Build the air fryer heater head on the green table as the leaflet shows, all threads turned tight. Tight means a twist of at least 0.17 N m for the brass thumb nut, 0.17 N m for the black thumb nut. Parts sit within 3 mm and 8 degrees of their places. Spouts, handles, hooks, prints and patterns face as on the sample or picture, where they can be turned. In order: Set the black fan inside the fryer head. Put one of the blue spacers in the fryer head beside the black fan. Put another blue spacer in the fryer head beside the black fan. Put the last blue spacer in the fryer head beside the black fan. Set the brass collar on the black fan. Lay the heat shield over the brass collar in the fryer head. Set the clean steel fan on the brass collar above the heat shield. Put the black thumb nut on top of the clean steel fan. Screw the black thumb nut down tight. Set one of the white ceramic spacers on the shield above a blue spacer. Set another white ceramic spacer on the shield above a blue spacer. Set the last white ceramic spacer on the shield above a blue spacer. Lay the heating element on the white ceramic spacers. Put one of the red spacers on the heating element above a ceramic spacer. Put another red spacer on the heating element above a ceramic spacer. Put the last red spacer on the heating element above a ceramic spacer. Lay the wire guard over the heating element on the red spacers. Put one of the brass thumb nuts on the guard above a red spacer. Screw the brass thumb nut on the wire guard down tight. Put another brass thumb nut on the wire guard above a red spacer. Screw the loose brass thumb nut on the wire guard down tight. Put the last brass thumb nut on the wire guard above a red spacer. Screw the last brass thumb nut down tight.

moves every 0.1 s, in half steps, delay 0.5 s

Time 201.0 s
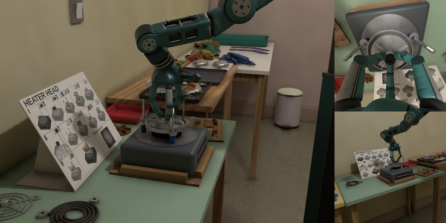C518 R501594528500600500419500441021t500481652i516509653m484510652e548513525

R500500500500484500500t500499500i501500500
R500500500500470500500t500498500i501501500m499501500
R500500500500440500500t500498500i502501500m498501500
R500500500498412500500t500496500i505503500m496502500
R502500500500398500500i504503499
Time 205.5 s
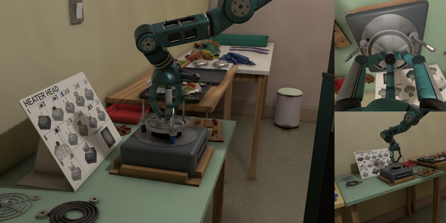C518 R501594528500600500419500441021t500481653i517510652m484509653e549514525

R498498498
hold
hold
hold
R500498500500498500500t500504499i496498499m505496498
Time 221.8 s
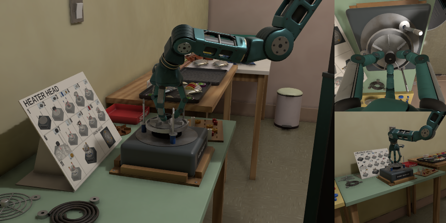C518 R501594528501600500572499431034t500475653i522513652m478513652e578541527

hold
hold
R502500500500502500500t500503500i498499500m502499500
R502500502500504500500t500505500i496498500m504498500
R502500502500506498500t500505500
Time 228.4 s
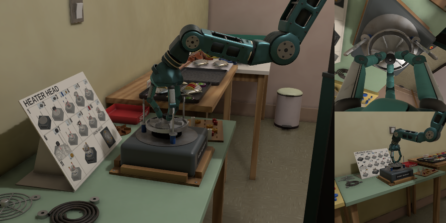C518 R501594529501600500597499477024t500480653i518510653m482510653e583543530

R498498500500602500500t500531480i468481474m533481473
R500498502500586500500t500532479i466480472m534480471
R502496502500568500500m534479472
R502496500500554498500t500530481i465479471m534480472
R504496497500544500500i464479470
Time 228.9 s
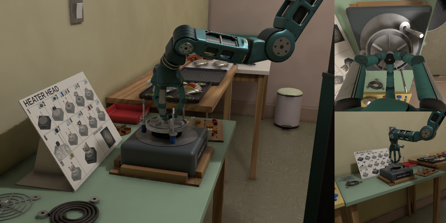C518 R502595528501600500561499420019t500481652i515509651m484509651e577540526

R504496497500528500500
hold
hold
R504496497500532500500
R504496497500558500500
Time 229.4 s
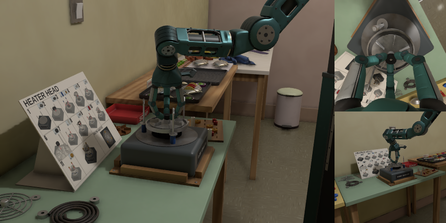C518 R501595529500600500496500400018t500483651i517510652m485509651e565531523

R504496497500562500500
R503496495500552500500
R501496496500534500500
Rt500527483i465479471m536479471
hold
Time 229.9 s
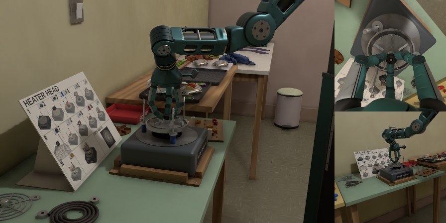C518 R501595529501600500478500402018t500484651i517510652m485509651e562528523

hold
hold
Rt500521488i473485481m530483480
Rt500507497i490494495m511493495
Rt500499500i501500500m500500501
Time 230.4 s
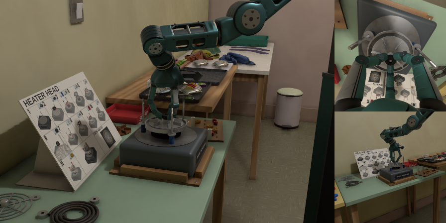C518 R502594528501600500446501416018t500485651i514508651m482510652e555522523

Rt500499500m499500500
Rt500498499i501501499m499500499
Rt500498499i501501499m499501499
Rt500496499i502501499m497501499
Rt500497500i502501499
Rm499501500
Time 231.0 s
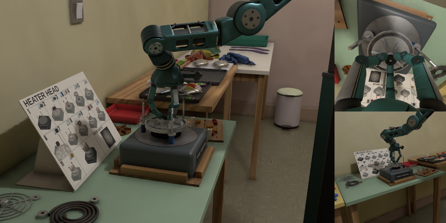C518 R502594528501600500446501416021t500484651i515509652m481511652e555522523

Rm501500501
R502500500500498500500i501500500m501499500
R500500500500484500500t500498501i502501501
R500502500498464500500t500497501m499500500
R500502498498434500500t500496501i502501501
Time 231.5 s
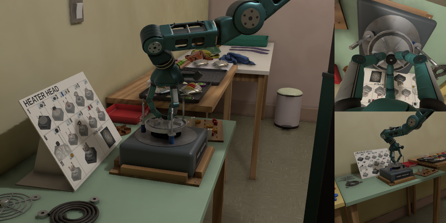C518 R501594529501600500445501417028t500479650i519511651m478513652e555521524

R502500498500408502500t500497501
R502500500500394502500i501501501
R502500502500398500500
R502498502502434500500
hold
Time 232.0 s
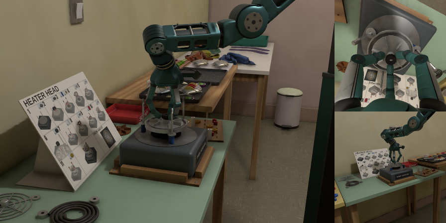C518 R501594529501600499461500408031t500477651i521512651m478512652e557524523

hold
R498502500
Rt500502500i497499500m502499500
Rt500504500i496497500m504498500
Rt500504500
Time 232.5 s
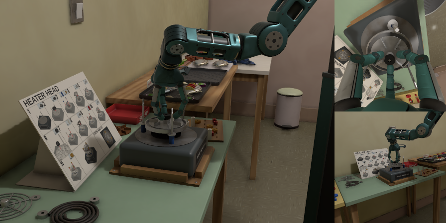C518 R502594529501600500534500406034t500475652i522513653m478513652e572536524

Rt500504500i495497500m504498500
Rt500504500i495497500m499500500
Rt500504500
Rt500504500i495497500
Rt500504498i493496496m508495497
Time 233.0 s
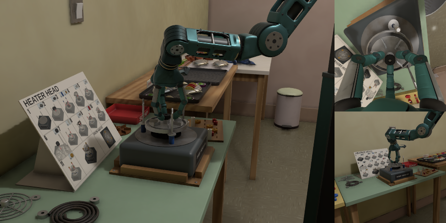C518 R501594529501600500534500406029t500477652i520511653m480512652e572537524

Rt500514492i480489487m521488489
Rt500524486i470483476m532481479
R500500500500502500500t500521488i473485480m528484482
R498498498498512500500i474485481
R498498498500526500500
R498498498500536500500t500521488i473484479m529483480
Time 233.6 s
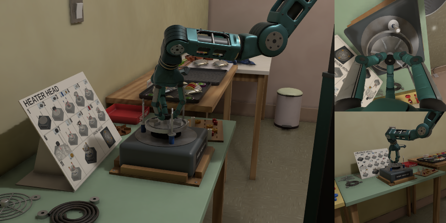C518 R502594529501600500534500406021t500482652i514508653m480511652e572537524

R498498498500540500500t500524486i469482476m533481477
R498498498500542500500t500526484i467481472m536479473
R496498499500540502500t500527482i465480469m537478470
R496498499500528502500i465480470
R496498499500516500500
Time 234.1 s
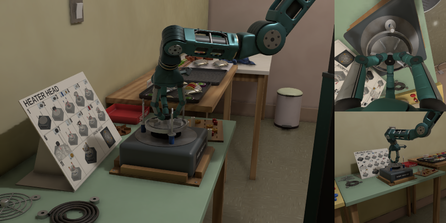C518 R502594529501600500523500403019t500484651i513508651m481511652e570535524

hold
hold
R496496501t500522487i472484479m530483480
Rt500508497i490494495m511494495
R496494501t500499500i501500500m500500501
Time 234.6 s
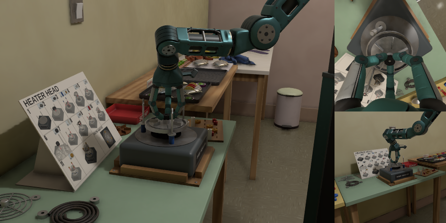C518 R502594528500600500496500400019t500483651i513507651m481511652e566532523

R496492501t500499500m499500500
R496484501t500499499i501501499m499501499
R498480500t500499499i500500499m498501499
R500484500t500497500i501501499m497502500
Ri505503500m498501500
Rt500496501i506503501
hold
